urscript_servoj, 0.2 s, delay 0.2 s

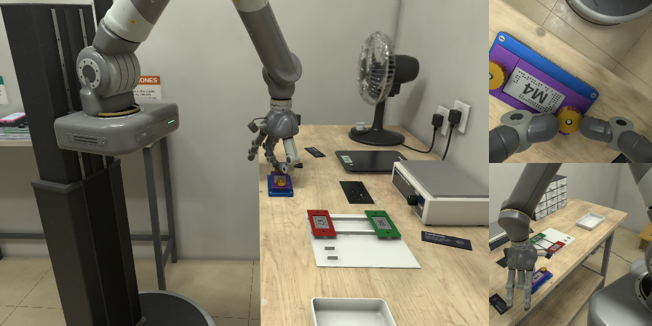R joints 6 35 39 124 -50 39 -87, 445 206 41, 0 0 -100, -76 65 0, 17, tips 0 -23 158, 30 112 167, 0 18 160, -30 111 167. Torso joints 823. Camera 705 -758 459, -33 87 -38, 94 35 -1
servoj([0.0966, 0.6160, 0.6738, 2.1604, -0.8776, 0.6886, -1.5145])
rq_move(226)
set_thumb([0.000, -0.023, 0.158])
set_index([0.030, 0.112, 0.167])
set_middle([0.000, 0.018, 0.160])
set_ring([-0.030, 0.111, 0.167])
set_torso([0.823])

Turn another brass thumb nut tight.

servoj([-0.0507, 0.5638, 0.4988, 2.1573, -0.6810, 0.6235, -0.7840])
rq_move(251)
set_thumb([0.000, -0.021, 0.157])
set_index([0.030, 0.110, 0.168])
set_middle([0.000, 0.016, 0.159])
